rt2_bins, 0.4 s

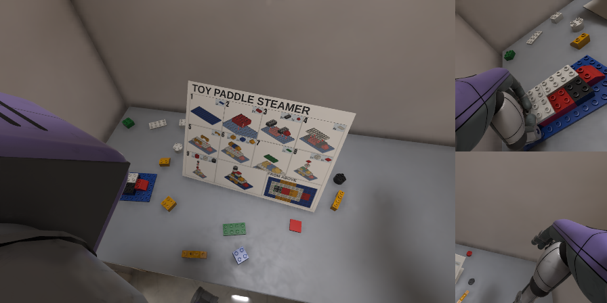R 494 -192 598, 0 0 -100, 100 0 0, 96, tips 15 -12 123, 21 106 124, 4 106 125, -13 107 122. L 179 510 31, -2 -1 -100, -90 -44 2, 3, tips 18 -34 106, 18 -61 107, 7 -44 74, -10 -40 66. Base. Head 30 55. Camera 127 36 614, 50 29 -82, 50 -87 0

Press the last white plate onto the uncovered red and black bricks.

0 128 128 128 128 128 128 0 128 128 128 128 128 128 128 128 128 128 128 128 157 132 147 129 127 137 196 127 130 128 128 127 128 128 128 128 128 128 128 128 128 128 128 128
